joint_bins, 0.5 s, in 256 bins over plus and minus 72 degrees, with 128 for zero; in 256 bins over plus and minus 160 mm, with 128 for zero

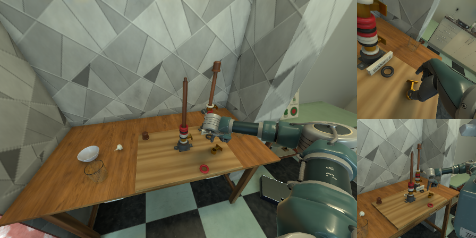R joints 93 75 -107 106 -130 92 -45, 491 -457 108, 21 -3 -98, -10 -100 1, 34, tips 15 13 125, 15 80 126, 6 43 74, -10 40 66, -21 39 59. Torso joints 675. Base. Head -25 35. Camera 132 -42 613, 74 -34 -58, -42 -91 0

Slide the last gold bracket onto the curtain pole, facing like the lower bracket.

127 140 128 136 117 101 100 90 128 128 128 128 128 128 128 128 128 128 128 128 128 128 128 128 128 128 128 128 128
